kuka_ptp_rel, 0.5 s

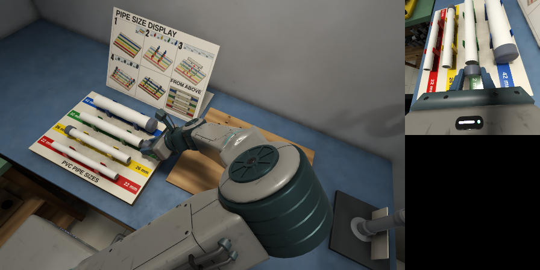R joints 44 58 48 115 7 34 -102, 482 107 859, -11 71 -70, 99 2 -14, 37. Torso joints 535. Base. Camera 209 -158 1493, 53 17 -83, 43 -90 9

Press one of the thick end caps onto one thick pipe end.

PTP_REL {A1 -1.18, A2 -0.43, A3 0.24, A4 0.76, A5 0.45, A6 -1.80, A7 1.12}
GRIP(0.0)
